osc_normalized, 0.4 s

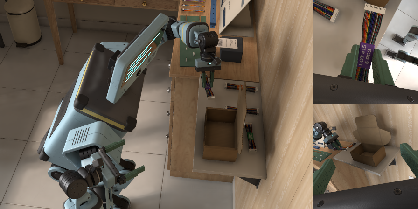R 230 -367 314, 76 65 -7, 65 -76 -6, 110. L 483 208 107, 9 -41 -91, -97 -26 2, 23. Base. Camera 394 -1141 1417, -7 67 -74, 99 11 1

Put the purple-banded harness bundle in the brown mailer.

[0.000, 0.000, 0.000, 0.000, 0.000, 0.000, -1.00, 0.139, -0.480, 0.337, -0.017, -0.020, -0.133, 0.99, 0.000, 0.000, 0.000]
